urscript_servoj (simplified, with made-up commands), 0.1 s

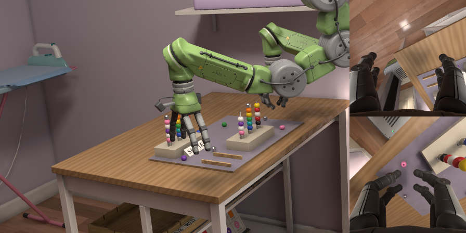R joints -7 -39 72 78 124 142 82, 391 -161 107, 0 0 -100, 66 76 0, 25, tips 18 -21 147, 18 20 147, -18 20 147, -18 -20 146. L joints 36 -15 69 62 112 157 -137, 408 435 157, 0 0 -100, 84 -54 0, 126, tips 18 74 147, 18 -74 147, -18 -74 147, -18 74 147. Torso joints 695. Base. Camera -432 1773 676, 53 -80 -27, -85 -52 -11
right: servoj([-0.1163, -0.6878, 1.2493, 1.3606, 2.1724, 2.4811, 1.4321])
right: rq_move(205)
right: set_thumb([0.018, -0.021, 0.147])
right: set_index([0.018, 0.020, 0.147])
right: set_middle([-0.018, 0.020, 0.147])
right: set_ring([-0.018, -0.020, 0.146])
left: servoj([0.6278, -0.2538, 1.1985, 1.0776, 1.9578, 2.7421, -2.3832])
left: rq_move(0)
left: set_thumb([0.018, 0.074, 0.147])
left: set_index([0.018, -0.074, 0.147])
left: set_middle([-0.018, -0.074, 0.147])
left: set_ring([-0.018, 0.074, 0.147])
set_torso([0.695])
set_base([0.000, 0.000, 0.0000])

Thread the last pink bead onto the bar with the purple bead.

right: servoj([-0.0819, -0.6436, 1.0707, 1.4197, 2.2747, 2.3390, 1.5526])
right: rq_move(204)
right: set_thumb([0.018, -0.020, 0.146])
right: set_index([0.018, 0.020, 0.146])
right: set_middle([-0.018, 0.020, 0.146])
left: servoj([0.6277, -0.2551, 1.1994, 1.0782, 1.9576, 2.7420, -2.3834])
set_base([0.000, 0.000, -0.0002])
